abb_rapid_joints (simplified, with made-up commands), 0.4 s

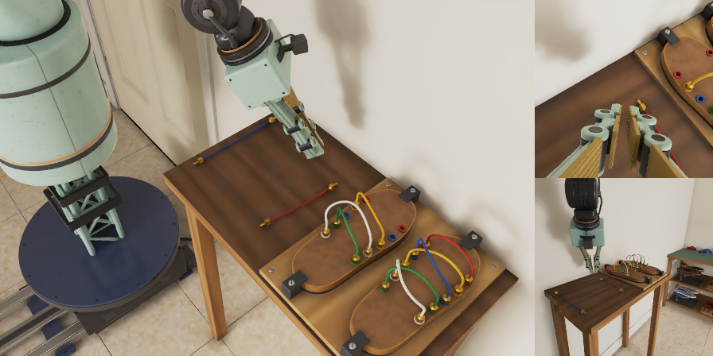R joints 69 40 142 -23 -30 -3, 320 -565 89, 34 -34 -88, -68 -73 2, 10. Torso joints 156. Base. Camera -177 -1022 760, 42 50 -75, 76 -65 0
MoveAbsJ [68.8,39.5,141.6,-23.3,-29.6,-2.8], v10, fine, tool0;
g_MoveTo 9.6;
Set_torso [156.3];
Set_base [0.0,0.0,0.0];

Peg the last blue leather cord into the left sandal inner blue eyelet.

MoveAbsJ [74.5,40.6,142.8,-48.1,-34.2,-1.5], v300, fine, tool0;
g_MoveTo 9.8;
Set_base [0.1,-0.1,0.0];
